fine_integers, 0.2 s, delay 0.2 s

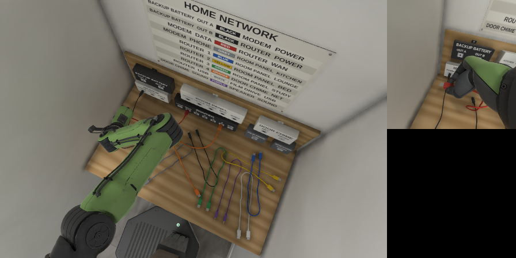R 288 -584 973, 36 -28 -89, -22 -95 21, 2, tips 15 34 124, 16 59 125, 7 45 63, -10 43 55. Base. Camera -160 -280 2063, 10 -29 -95, -95 -32 -1
28782,-58378,97309,28191,-2487,5809,247,1467,3418,12400,1576,5860,12506,690,4470,6288,-987,4286,5549,0,0,0

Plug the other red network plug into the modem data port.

28133,-59456,98215,27556,-3326,5835,0,1867,5118,11800,1876,4259,11906,690,4570,6188,-983,4244,5576,1,0,-3
